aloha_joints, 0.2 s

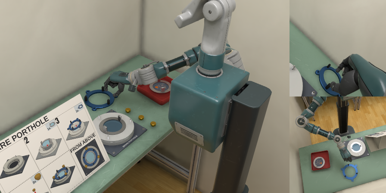R joints 59 57 -88 108 1 -39 80, 592 -144 103, 40 10 -91, 88 23 41, 17, tips 15 24 125, 15 69 125, 7 43 74, -10 41 66, -22 39 59. Torso joints 792. Base. Camera -365 870 1112, 48 -64 -60, -78 -62 3
[1.033, 0.988, -1.532, 1.894, 0.025, -0.688, 1.401, 0.18, 0.015, 0.024, 0.125, 0.015, 0.069, 0.125, 0.007, 0.043, 0.074, -0.010, 0.041, 0.066, -0.022, 0.039, 0.059, 0.792, 0.000, 0.000, 0.000]

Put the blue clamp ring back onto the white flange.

[0.982, 0.880, -1.493, 1.822, -0.041, -0.937, 1.535, 0.18, 0.015, 0.023, 0.125, 0.015, 0.068, 0.125, 0.007, 0.043, 0.074, -0.010, 0.041, 0.065, -0.021, 0.039, 0.059, 0.792, 0.000, 0.000, 0.000]
